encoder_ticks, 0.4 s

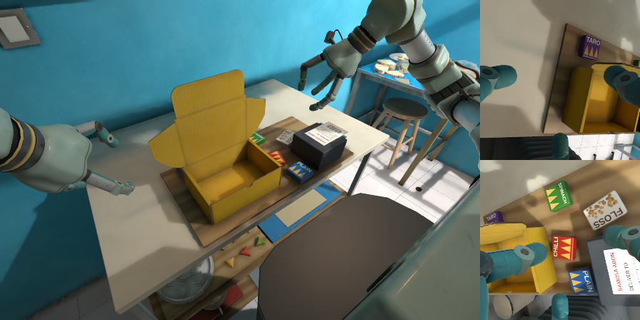R joints 67 56 -31 118 -133 119 -27, 492 -263 219, 44 37 -82, -63 -53 -57, 68, tips 0 -22 144, 45 26 146, -45 26 146. L joints 76 62 -46 119 -123 105 -18, 491 258 219, 44 -37 -82, 63 -53 57, 88, tips 0 52 147, 45 -26 147, -45 -26 147. Torso joints 288. Base. Camera 110 213 503, 62 -40 -67, -56 -83 -3
2809,2691,1691,3395,536,3398,1746,68,0,-22,144,45,26,146,-45,26,146,2916,2751,1522,3401,651,3243,1839,88,0,52,147,45,-26,147,-45,-26,147,288,0,0,2048

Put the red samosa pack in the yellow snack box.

2809,2691,1691,3395,536,3398,1746,60,0,11,124,45,26,146,-45,26,146,2916,2751,1522,3401,651,3243,1839,89,0,52,147,45,-26,147,-45,-26,147,288,0,0,2048
